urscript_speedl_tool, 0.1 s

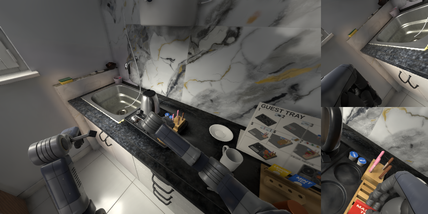R 17 509 445, -4 99 15, 60 -9 79, 0, tips 15 38 124, 23 54 125, 7 53 126, -10 43 56, -22 42 51. L -382 467 333, -12 97 22, 48 25 -84, 0, tips 21 -44 80, 17 -48 125, 6 -44 74, -10 -40 66, -22 -39 60. Base. Camera 1473, 0 61 80, 100 0 0

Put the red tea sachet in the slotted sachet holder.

speedl(in_tool([-0.027, -0.008, 0.048, 0.00, 0.21, 0.02]), a=5) # right
rq_move(255) # right
set_thumb([0.000, 0.000, 0.000]) # right
set_index([0.000, 0.000, 0.000]) # right
set_middle([0.000, 0.000, 0.000]) # right
set_ring([0.000, 0.000, 0.000]) # right
set_little([0.000, 0.000, 0.000]) # right
speedl(in_tool([0.000, 0.000, 0.000, 0.00, 0.00, 0.00]), a=5) # left
rq_move(255) # left
set_thumb([0.000, 0.000, 0.000]) # left
set_index([0.000, 0.000, 0.000]) # left
set_middle([0.000, 0.000, 0.000]) # left
set_ring([0.000, 0.000, 0.000]) # left
set_little([0.000, 0.000, 0.000]) # left
set_base([0.000, 0.000, 0.00])
